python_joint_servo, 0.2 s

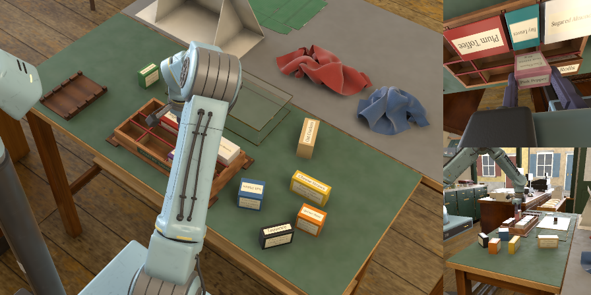R joints -19 42 26 99 -39 52 44, 490 313 123, 1 0 -100, -1 -100 0, 46. Torso joints 582. Base. Camera -264 -338 1219, 53 37 -76, 60 -80 3
arm.servo_j([-0.326, 0.735, 0.453, 1.729, -0.677, 0.902, 0.767])
arm.gripper.move(0.046)
torso.move(0.582)
base.move(0.000, 0.000, 0.000)

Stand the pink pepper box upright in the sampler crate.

arm.servo_j([-0.334, 0.753, 0.444, 1.728, -0.677, 0.895, 0.780])
arm.gripper.move(0.037)
